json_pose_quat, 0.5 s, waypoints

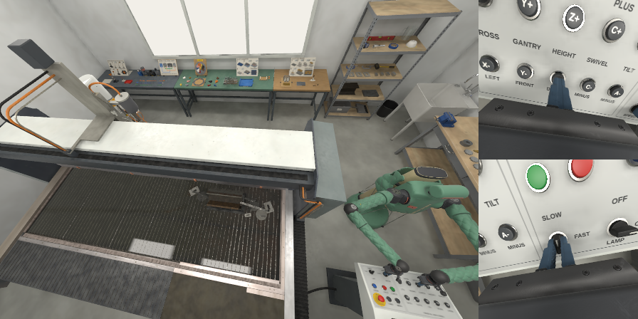R 803 -468 128, 34 0 -94, 1 -100 0, 11. L 831 -245 153, 34 1 -94, 2 -100 0, 0. Base. Camera 813 -1601 1934, -48 -16 -86, -16 98 -9
{"right": {"position": [0.803, -0.468, 0.128], "rotation": [0.001, -0.985, -0.006, -0.174], "gripper": 0.011}, "left": {"position": [0.831, -0.245, 0.153], "rotation": [0.002, -0.985, -0.011, -0.175], "gripper": 0.000}, "base": [0.000, 0.000, 0.000]}

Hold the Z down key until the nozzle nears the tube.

{"right": {"position": [0.803, -0.469, 0.128], "rotation": [0.000, -0.985, -0.004, -0.172], "gripper": 0.032}, "left": {"rotation": [0.001, -0.985, -0.008, -0.173]}}
